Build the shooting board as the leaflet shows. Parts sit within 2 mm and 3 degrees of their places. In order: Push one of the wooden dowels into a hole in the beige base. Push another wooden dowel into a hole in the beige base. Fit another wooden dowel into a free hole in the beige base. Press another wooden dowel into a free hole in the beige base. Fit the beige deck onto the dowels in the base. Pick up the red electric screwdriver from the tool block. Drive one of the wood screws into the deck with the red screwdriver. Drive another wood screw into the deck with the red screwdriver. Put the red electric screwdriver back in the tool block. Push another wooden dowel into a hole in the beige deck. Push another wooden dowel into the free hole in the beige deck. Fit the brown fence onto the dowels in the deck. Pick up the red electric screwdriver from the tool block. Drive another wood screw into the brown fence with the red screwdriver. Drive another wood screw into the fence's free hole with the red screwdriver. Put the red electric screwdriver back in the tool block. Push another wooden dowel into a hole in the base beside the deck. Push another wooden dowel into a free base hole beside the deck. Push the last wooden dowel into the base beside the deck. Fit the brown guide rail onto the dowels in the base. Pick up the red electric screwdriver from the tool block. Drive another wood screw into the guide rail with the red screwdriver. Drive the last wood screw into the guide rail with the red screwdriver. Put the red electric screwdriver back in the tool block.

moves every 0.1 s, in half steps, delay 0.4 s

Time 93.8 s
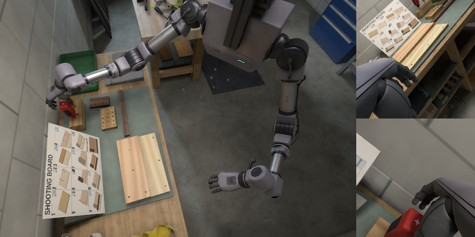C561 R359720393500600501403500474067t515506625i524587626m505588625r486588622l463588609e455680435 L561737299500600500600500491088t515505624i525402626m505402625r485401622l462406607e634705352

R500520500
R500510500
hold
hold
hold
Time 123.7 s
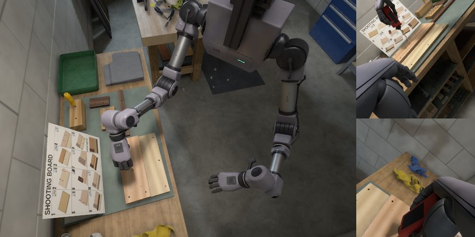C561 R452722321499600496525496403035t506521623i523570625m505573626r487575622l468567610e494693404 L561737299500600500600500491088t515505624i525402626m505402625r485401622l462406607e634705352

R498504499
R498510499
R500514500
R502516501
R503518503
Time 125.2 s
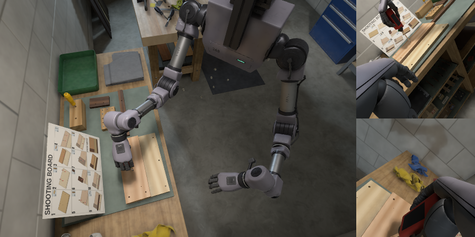C561 R452726321498600494524495403035t504521623i522569625m505573625r487575622l468567610e496696406 L561737298500600500600500490088t515505624i525402626m505402625r485401622l462406607e634704352

R506526507
R505526509
R505526509
R506526507
R506526507
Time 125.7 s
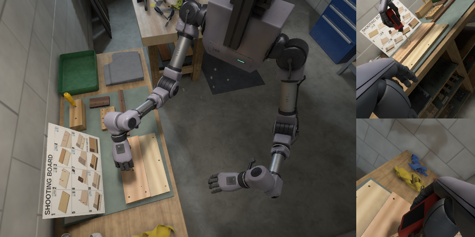C561 R452727321497600495524495403035t507521623i522569625m505573625r487575622l468567610e496696406 L561737298500600500600500490088t515505624i525402626m505402625r485401622l462406607e634705352

hold
R504526506
R504526506
R505526509
R505526509
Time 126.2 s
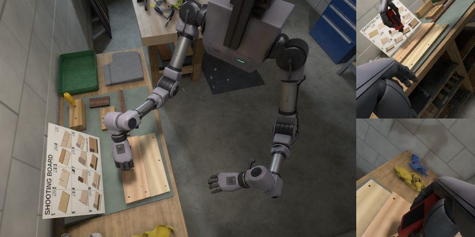C561 R452727321497600495525495403035t507521623i522569625m505573625r487575622l468567610e496696406 L561737298500600500600500490088t515505624i525402626m505402625r485401622l462406607e634705352

hold
R506526507
R506526507
hold
R505526509
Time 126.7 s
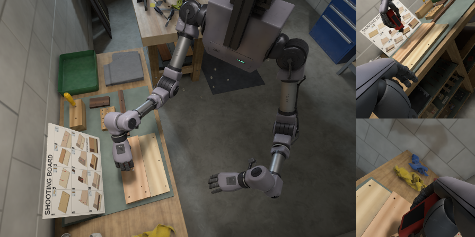C561 R452728321497600495525495403035t506521623i522569625m505573625r487575622l468567610e496696406 L561737298500600500600500491088t515505624i525402626m505402625r485401622l462406607e634705352

R506528507
hold
hold
R505528509
hold
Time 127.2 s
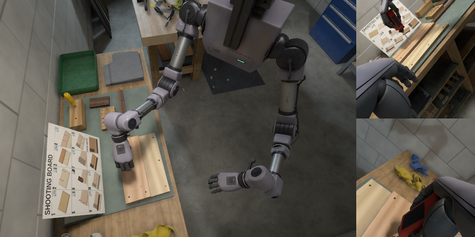C561 R452728321497600495525495403035t506521623i522569625m505573625r487575622l468567610e496696406 L561737298500600500600500491088t515505624i525402626m505402625r485401622l462406607e634705352

hold
R504528506
hold
R505528509
R505528509
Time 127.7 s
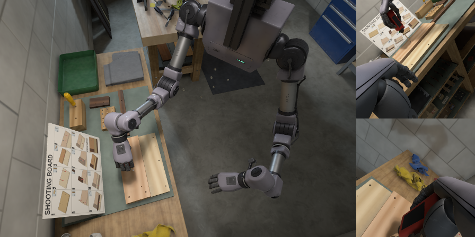C561 R452728321497600495525495403035t506521623i522569625m505573625r487575622l468567610e496696406 L561737298500600500600500491088t515505624i525402626m505402625r485401622l462406607e634705352

hold
hold
hold
R505530509
R507532509
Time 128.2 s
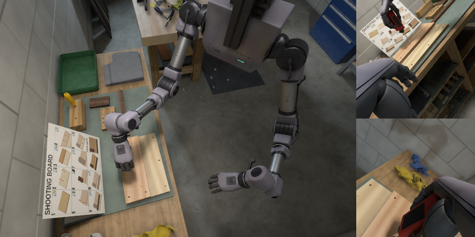C561 R452729321498600495525495403035t506521623i522569625m505573625r487575622l468567610e496696406 L561737298500600500600500491088t515505624i525402626m505402625r485401622l462406607e634705352

R506532511
hold
hold
hold
hold
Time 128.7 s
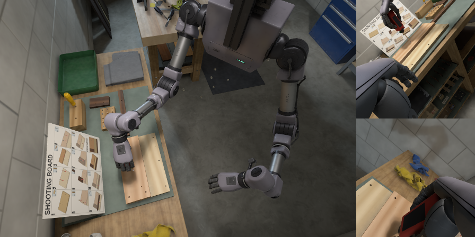C561 R452729321498600494526495403035t504521622i522568624m505573625r487575622l468567610e496696406 L560737298500600500600500491088t515505624i525402626m505402625r485401622l462406607e634704352

R502522505
R500510500
R498504499
R499500497
R499492497
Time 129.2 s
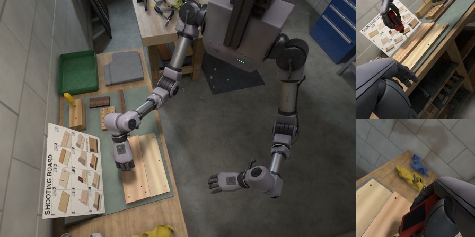C561 R452729321498600494526495404035t504521622i522568624m505573625r487575622l468567610e496696406 L560737298500600500600500491088t515505624i525402626m505402625r485401622l462406607e634705352

R498484499
R498464499
R495452502t507536488i499481494
R483454510500506500500
R470468524500516500500
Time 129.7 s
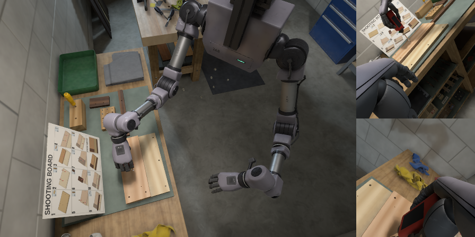C561 R451728321498600496524497403036t507521623i522569625m505573625r487574622l468567610e495695405 L561737299500600500600500490088t515505624i525402626m505402625r485401622l462406607e634705352

R454482537500526500500t505536488
R442492544500532500500
R433494549500536500500
R431496553500538500500
R432496551500538500500
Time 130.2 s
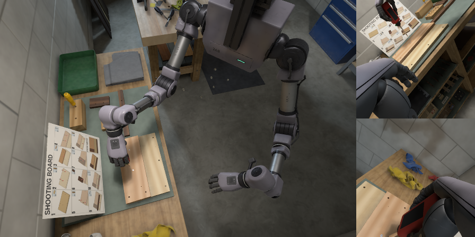C561 R447718324498600496516496401036t508521623i523570625m505573626r487574622l468567610e493694406 L561737299500600500600500490088t515505624i525402626m505402625r485401622l462406607e634704352

R429496554500538500500t505535488
R429494552500538500500
R429494552502538501500
R429496552501536503500
R429494552499538502500
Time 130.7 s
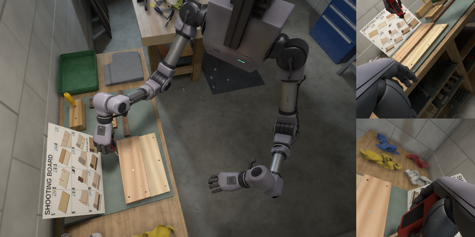C561 R429717338498600497482496402036t507521623i523570625m505573626r487574622l468567610e486698416 L561737299500600500600500491088t515505624i525402626m505402625r485401622l462406607e634704352

R431494553500538500500
R431496553502538501500
R431496553502536501500t505535488
R429494552499536502500
R428492551499538502500
